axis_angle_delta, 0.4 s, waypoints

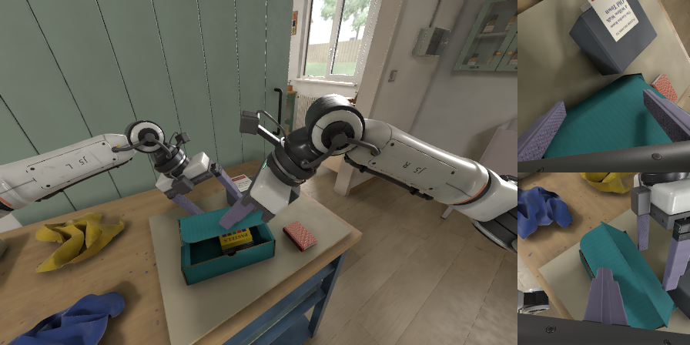R 432 42 181, 19 59 -79, 95 -31 0, 0. L 562 79 102, 15 -47 -87, -5 -88 47, 120. Base. Camera 160 -5 451, 86 -5 -51, -6 -100 0

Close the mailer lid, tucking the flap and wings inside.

right position: 0.0 0.0 -2.0; rotation: 0.00 -0.16 -0.99 0.4
left position: -0.4 -0.2 -0.4; rotation: 0.12 -0.28 -0.95 0.3
base: 0.0 0.0 0.0
